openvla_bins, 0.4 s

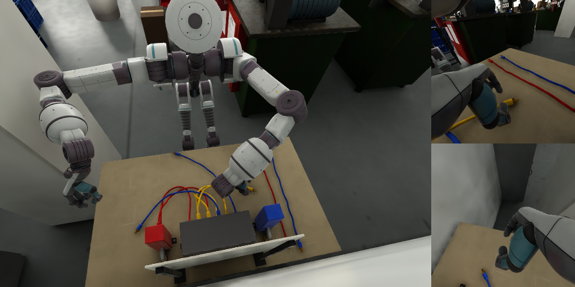R -511 253 853, 42 80 42, -91 35 24, 16, tips 24 32 133, 25 84 135, 9 54 93. L 173 228 1100, 39 61 69, -31 79 -52, 16, tips 24 -33 133, 26 -84 135, 9 -54 93. Base. Camera 1069, 3 -56 -83

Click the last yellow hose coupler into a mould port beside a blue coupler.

128 128 128 128 128 128 34 128 128 128 128 128 128 128 128 128 133 143 147 132 122 137 34 128 128 128 128 128 128 128 128 128 128 128 128
